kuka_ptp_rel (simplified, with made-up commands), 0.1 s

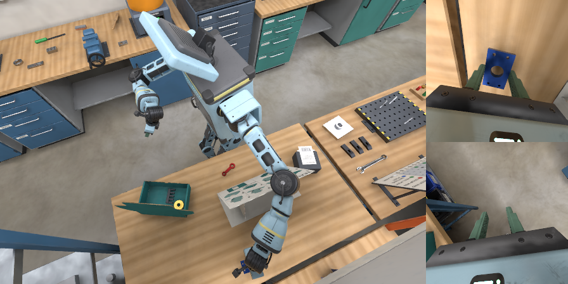R joints 79 22 -85 117 48 -111 117, 405 -94 129, 39 -25 -89, -50 -87 2, 40. L joints 88 94 -109 68 99 -58 -42, 240 770 45, 2 9 -100, -24 -97 -9, 51. Torso joints 508. Base. Camera 346 689 1151, -21 -45 -87, -88 48 -4

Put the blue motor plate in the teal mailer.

R: PTP_REL {A1 0.01, A2 -0.04, A3 0.00, A4 -0.08, A5 0.00, A6 0.01, A7 -0.03}
L: PTP_REL {A1 0.41, A2 0.64, A3 1.45, A4 0.58, A5 -0.91, A6 -1.67, A7 0.17}
L: GRIP(41.5)
